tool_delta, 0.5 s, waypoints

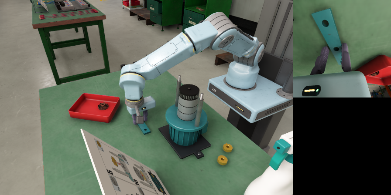R -52 528 579, 1 100 0, -90 1 -44, 33. Camera 1364, -1 58 81, 100 2 0

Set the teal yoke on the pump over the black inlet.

R500500500500500500467
